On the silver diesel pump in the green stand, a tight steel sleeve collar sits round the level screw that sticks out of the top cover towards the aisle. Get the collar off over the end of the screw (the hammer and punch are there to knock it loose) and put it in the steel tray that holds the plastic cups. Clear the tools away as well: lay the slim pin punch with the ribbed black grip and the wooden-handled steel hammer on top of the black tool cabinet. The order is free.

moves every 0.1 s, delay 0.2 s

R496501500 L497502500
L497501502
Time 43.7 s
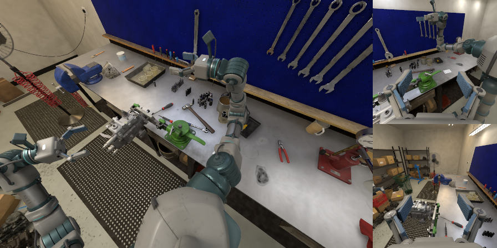C555 R491563368410507544543496590096e564632363 L410599304591507541541510409096e378656236 E454555

R497499501 L498502504497500500500
L499504507492499501500
L500506509487498502500
L501509512482496503500
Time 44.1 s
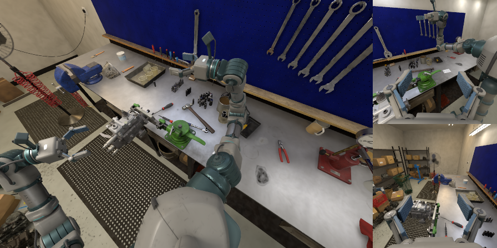C555 R491563368410507543543496590096e564633363 L410599305591508541541508409096e378656236 E454555

L500512514477494504500
L498515516472492505500
L495519516469488506500
L490522516466483506500e484469488
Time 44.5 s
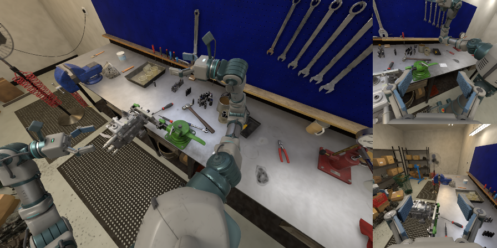C555 R491563368410507543543496590096e564633363 L412604309587525542547483413096e375650236 E454555

L484524515464479506500e483464485
L477525513464474507500e484461484
L468526509464469508500e486461482
L460525505465463508500e487459479
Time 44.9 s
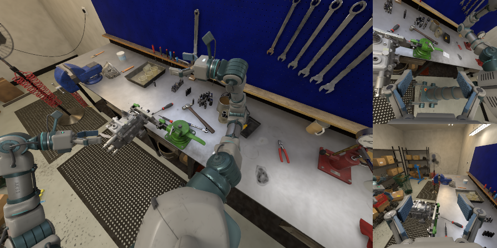C555 R491563368410507543543496590096e564633363 L408613316573555542568450447096e370637235 E454555

L451523500468459508500e488459475
L444520495471455507500e489459473
R497499500 L438515489475452507500e492458471
L435509482479451508500e494458469
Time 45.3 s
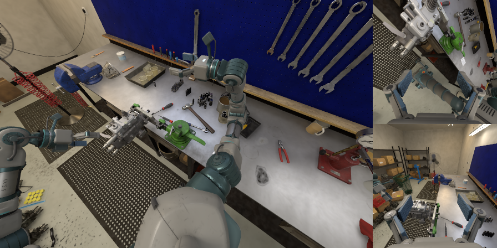C555 R491563368410507543543496590096e564633363 L391624317542582538584448518096e365621230 E454555

L434506476482450508500e496462466
L434500472487450508500e497464465
L437497469490453509500e499467463
L441495467493456508500e500472465
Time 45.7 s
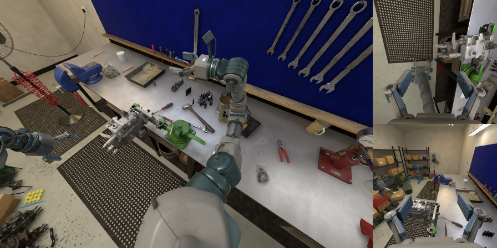C555 R491563368410507543543496590096e565632363 L365628308507596529548472583096e364606223 E454555

L447494467496459508500e501475464
L453493468498464507500e502477464
L461492470499469506500e502480466
L469494474499475506500e502484468
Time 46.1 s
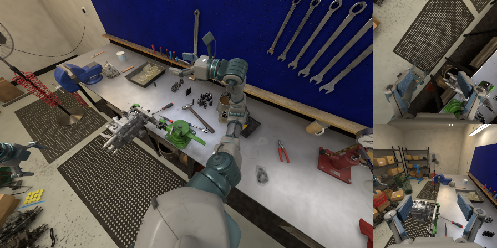C555 R491563368410507543543496590096e564633363 L341626293481597516491482598096e364596215 E454555

L476495481500481505500e502487470
L483497488500487503500e502490473
L489498494500493501500
L494500499
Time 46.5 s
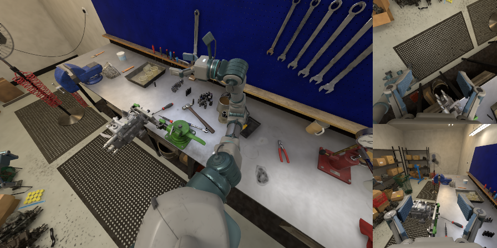C555 R491563368410507543543496590096e564633364 L330623283470595507459481589096e365592210 E454555

hold
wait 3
L496502502
L495502503
L495502503
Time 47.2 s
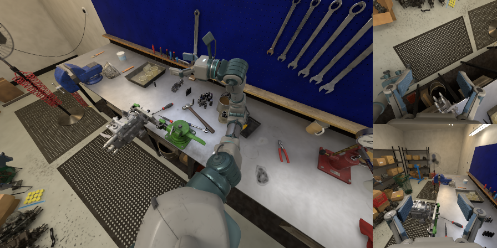C555 R491563368410507543543496590096e564633364 L329623281469595505456481588096e365591210 E454555

hold
hold
hold
B500501495
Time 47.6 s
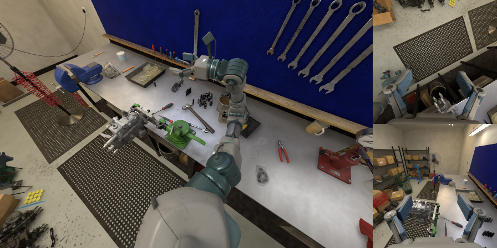C555 R491563368410507543543496590096e564633364 L328623282469595505456481588096e365591210 E454555

B500502485
B499504473
B499506462
B499508451
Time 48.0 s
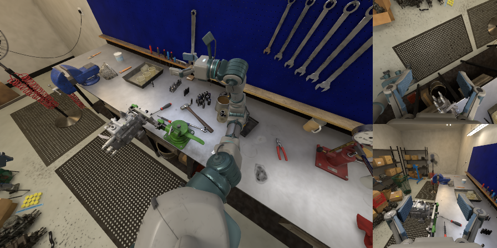C555 R491563368410507543543496590096e563633364 L328623281469595505456481588096e366591209 E454555

L497500499500500500500 B499509441
B499510433
B499510427
B499511423
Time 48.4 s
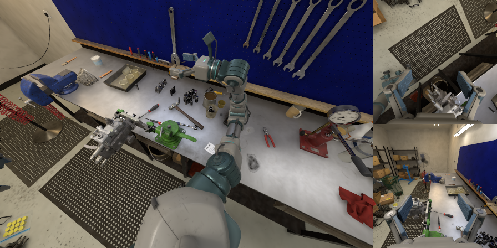C556 R491564365410507543543497590096e563631359 L328623277469595505456481588096e367590199 E454555

B498513422
R492495492 B497513423
R489496497 B497512425
R490496500 B498510429
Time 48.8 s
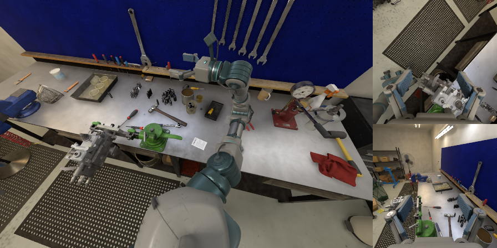C556 R491563360410506543543496590096e562627357 L327622273468595505456481588096e365590192 E454555

R493497502 B499509435
B499508443
R497498501 L500501503 B499507453
B499505464
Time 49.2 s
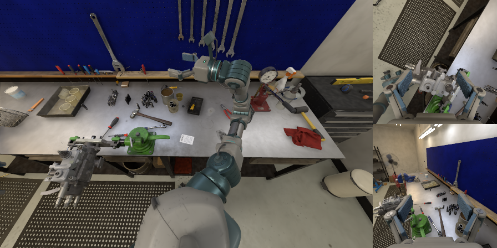C556 R491562361410507543543496590096e565627357 L328622274469595505456481588096e366591194 E454555

B499504475
B499502487
B501501493
B503500487
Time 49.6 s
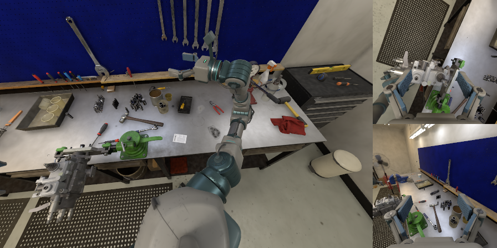C556 R491562361410507543543496590096e566627356 L328622274469595505456481588096e365590196 E454555

B504500475
B506500463
B508500452
B510500441
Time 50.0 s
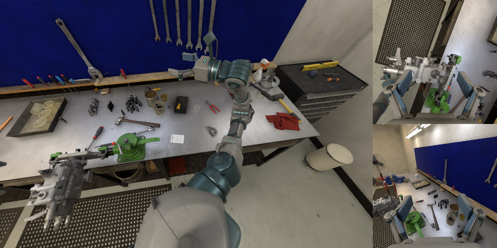C556 R491562361410507543543496590096e566627356 L328622274469595505456481588096e366591195 E454555

B511500433
B511500428
B512500424
B513500422
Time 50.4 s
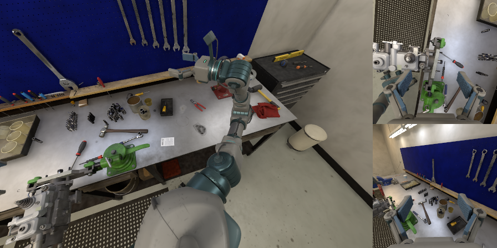C556 R491562361410507543543496590096e564627357 L328622274469595505456481588096e366590193 E454555

B513500422
B512500426
R495494487 B512501431
R493488476 B510501438
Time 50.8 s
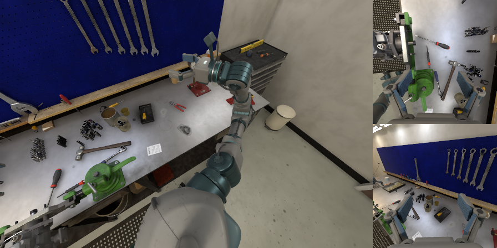C557 R491564357410507543543498590096e565626348 L328623269469595504456482588096e367591183 E454555

R492484475 B508501446
R488486483503499499500e479526508 B506501456
Re474529510 B505500467
R480501501500499497500 B503499479
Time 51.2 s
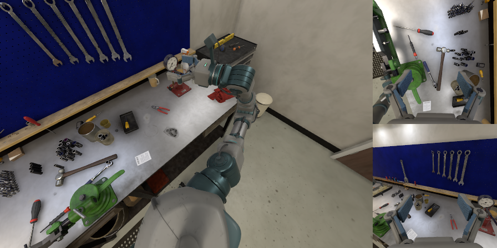C557 R490562352410505544543496590096e567622346 L326622265469595505456480588096e363592179 E454555

R482504502499499496500
Re478529508
R493496494 L502499498
R493494493
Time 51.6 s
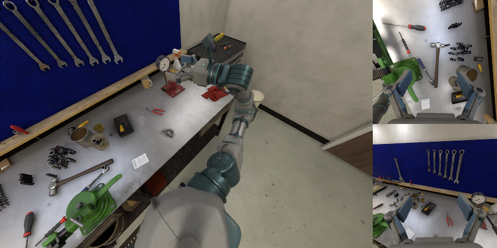C557 R489563353410507543543495590096e569622346 L327623266469595505456481588096e364592182 E454555

R491494494
hold
hold
hold
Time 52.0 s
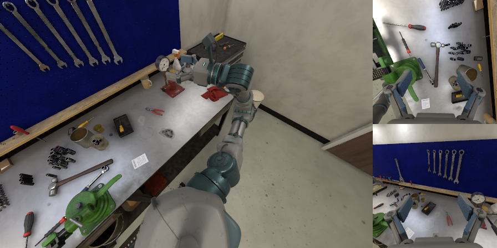C557 R489562353410507543543496590096e568622346 L326623266469595505456481588096e364592182 E454555

hold
R490498495e470532511 L500501497
Re470532511 L500501497 E509499
L499501498 E533497
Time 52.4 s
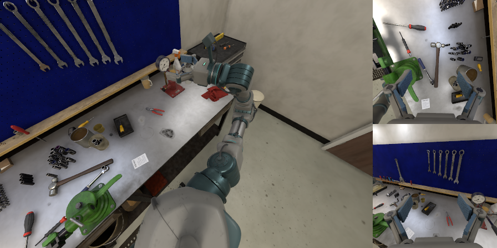C557 R489562353410507543543495590096e568622347 L326623266469595505456481588096e364592182 E454555

L499501499500500500500 E566494
E599491
E624489
E636488
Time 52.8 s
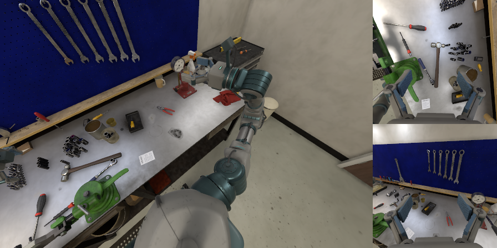C556 R509563353418507557557496582096e582624337 L334623293470595510471481594096e357592204 E464555

E632488
E614489
E582492
hold
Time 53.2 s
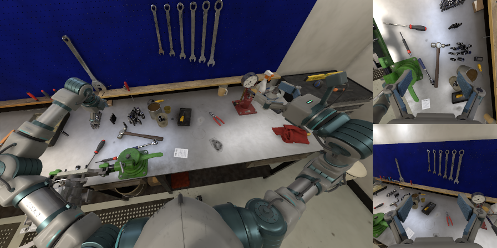C552 R572564329461507592592496539096e625625277 L392624372480595525525481595096e364594285 E496552

hold
hold
hold
hold
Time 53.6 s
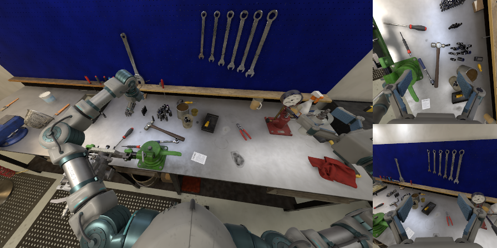C551 R591565312482507598598496519096e632625249 L425625392485595528545481587096e379594313 E508550

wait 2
L499513504500500500496
L501526508500500500489
L502538512
L503546514500500500490
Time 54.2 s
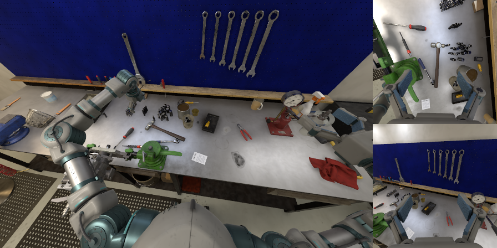C550 R592565311482507598598496518096e632625249 L426626393485595528545481587096e379595314 E508550

L503550515
L503551515500501499493
L503551515
L503551515501501500493
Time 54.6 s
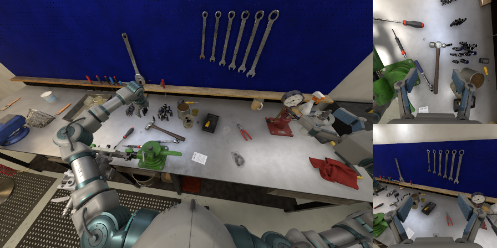C551 R592564311482507598598496518096e632625249 L427642397485595528545481587078e382602317 E508550

L503550515e530511520
L504550515501500500493e532512520
L504550515e534514520
L504549514500501499496
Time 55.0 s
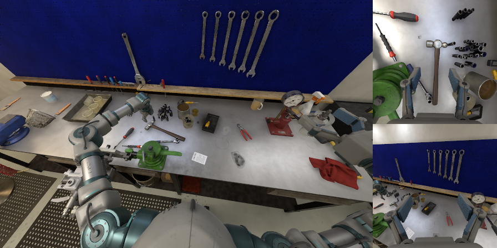C551 R592564311482507598598496518096e632625249 L429666404485595528546481587064e386610322 E508550

L502542512
L502531509501500500500
L501517505
hold
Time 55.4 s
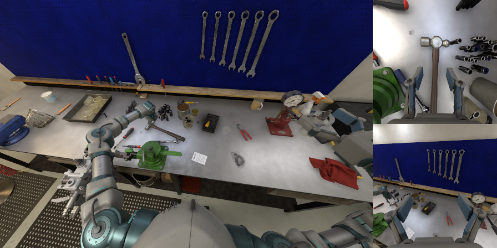C551 R592565311482507598598496518096e632626249 L431686410486595528546482587053e394620326 E508550

hold
L498501500
hold
hold
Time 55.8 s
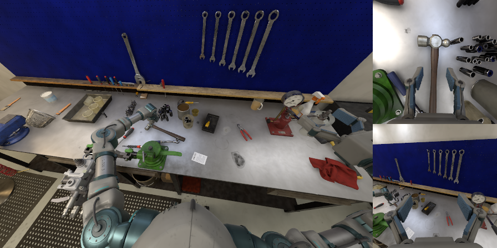C551 R592565311482507598598496518096e632626249 L431690411485595529546481587053e395622327 E508550

L499502499
L498502498
hold
hold
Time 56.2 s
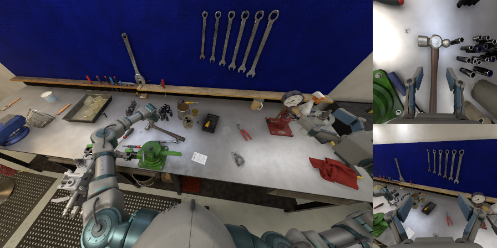C551 R592565311482507598598496518096e632626249 L431690411485595529546481587053e395622327 E508550

hold
L499513504499500499497
L498524508
L498533511500501499496
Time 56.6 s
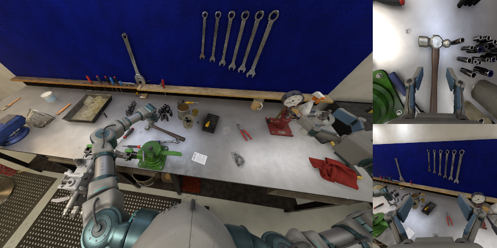C551 R592565311482507598598496518096e632626249 L431690411486595529546481587053e395622327 E508550

L498535513
L497532511500501500500
R490497505499499499500 L498525509
L498518507
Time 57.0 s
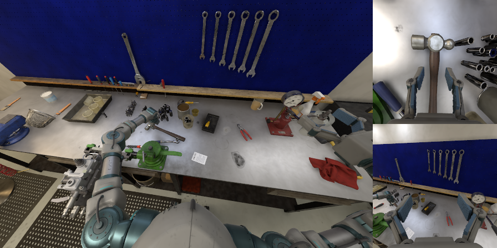C551 R592565311482507598598496518096e632626249 L430704416487595528546481587049e401629329 E508550

L498513505
R491496504 L499508502
L499504501
hold
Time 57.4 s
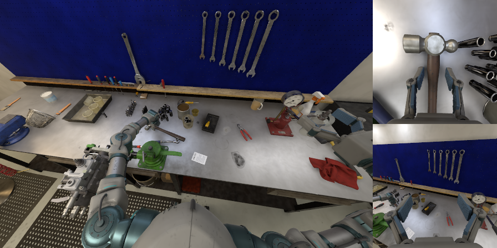C551 R591565311482507598598496519096e631626249 L429710418487595528546481587049e408635330 E508550

L499501501500500500460
L499501501500500500460
L499502501500500499460
L499502501500500499462
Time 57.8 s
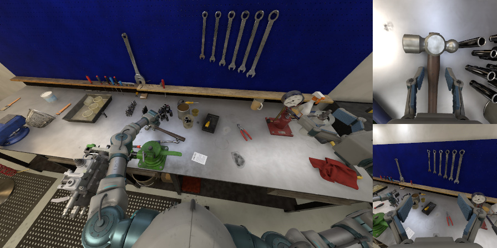C551 R592565311482507598598496519096e632626249 L429711418486595528546481587044e408635330 E508550

hold
hold
hold
hold
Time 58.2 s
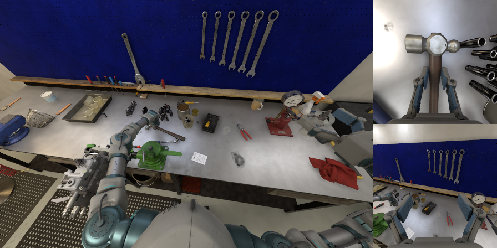C551 R592565311482507598598496519096e632626249 L429711418487595528546481587028e408635330 E508550

hold
hold
L500502502
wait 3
R490494505e496522507 L500500502
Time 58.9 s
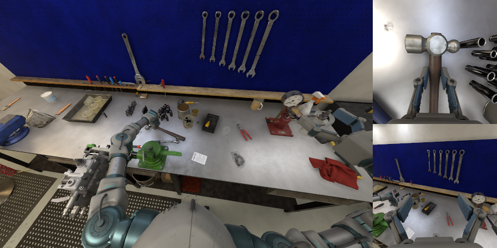C551 R592565311482507598598496519096e632626249 L429711418487595528546481587028e408636331 E508550

R490488505e497514500 L500494501e513487505
R490480505e498505497 L500484501e513480504
R490473504499500499500e498499498 L500475501500500500500e513473504
R490466500501500499500e499494495 L500470499e510472504
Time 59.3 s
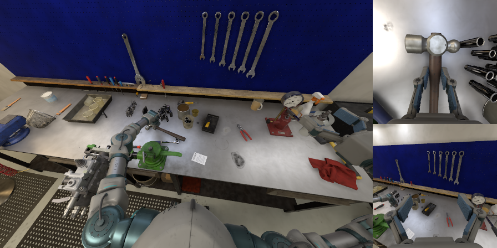C551 R592564311482506598598496518096e632626245 L430712417487595528546481587028e408637330 E508550

R491465499e499496499 L500472499e510473504
R491468502e498501509 L499475500e512474504
R490470503e498508519 L499480500e514476504
R491470502e498512524 L500480501e514476504
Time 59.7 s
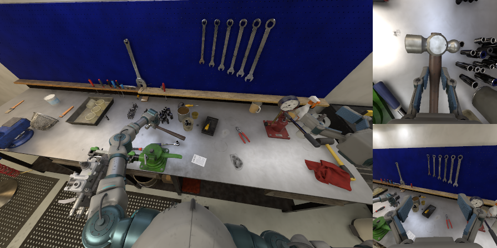C551 R592562311482507598598496518096e633620233 L430708418487595528546481587028e407637330 E508550

R491474501e498520531 L500484501e516479505
R492481500e498529533 L500491500e517485504
Le516493505
R493490500
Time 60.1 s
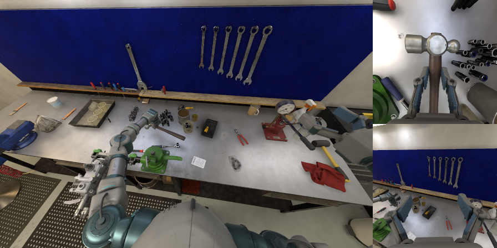C551 R591564312482507598598496519096e633618230 L429710418487595528546481587028e407639330 E508550

hold
hold
L502487496499500498500
L507474491497499494500
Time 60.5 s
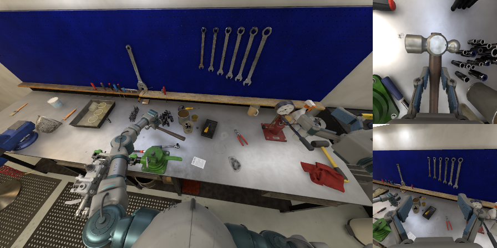C551 R591564312482507598598496519096e633619230 L429710418487595528546481587028e407639329 E508550

L510461487496499491500
L513454484495499489500
L514450482494499488500
L516451481494499487500
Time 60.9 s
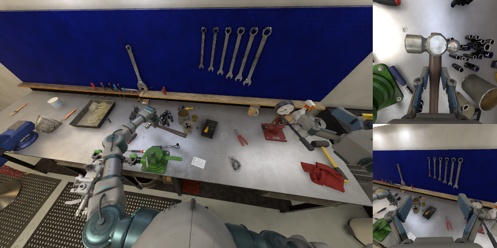C551 R591564312482507598598496519096e633618230 L433699414495597524543480588028e400635328 E508550

L519453479494499486500
L523456477493499485500
L526462473492499484500
L530467470492500483500
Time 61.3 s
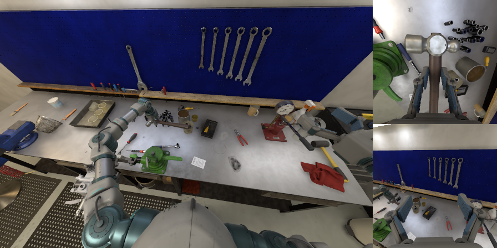C551 R591564312482507598598496519096e633619230 L440678406514598516537479591028e391627325 E508550

L532473469492500482500
L533479468492499482500
L535484467492499483500e507499504
L535486467492499483500e509500506
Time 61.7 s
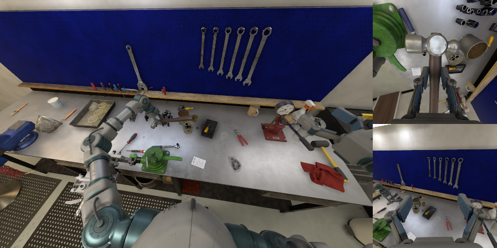C551 R591564312482507598598496519096e633619231 L454665394538592506531481593028e386626322 E508550

L536487467492500482500
L536488466492500482500
L536487466492499482500
L535487466492499482500
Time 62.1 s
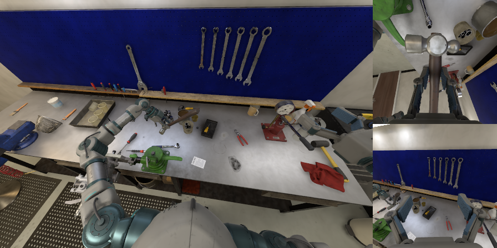C551 R591564312482507598598496519096e633618230 L469659380559580497525485596028e381629319 E508550

L534487466493499482500
L534487466492499482500
L534487466492499482500
L534488467492500482500
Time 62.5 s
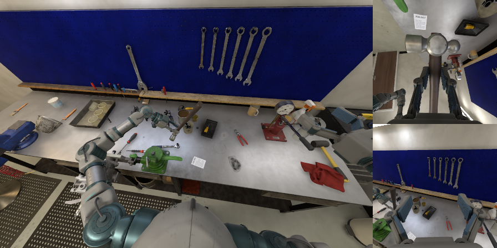C551 R591564312482507598598496519096e633618230 L485654366578562492519489598028e378634315 E508550

L534488467492500482500
L533488468492499483500
L527489472493499485500
L519491478494500488500
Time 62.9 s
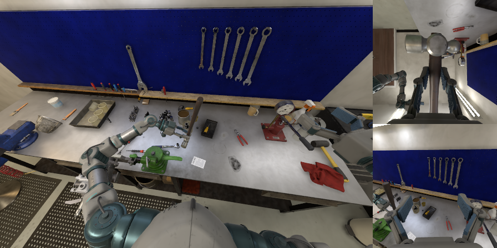C551 R591564312482507598598496519096e633618230 L500649353591540487516496599028e378642313 E508550

L509495488497500493500
hold
L496500500499500499500
L496501501
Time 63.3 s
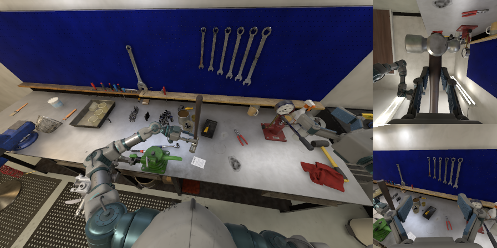C550 R591564312482507598598496519096e632618230 L508646345595527486514499599028e379648312 E508550

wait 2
L496500500
hold
L496501500
hold
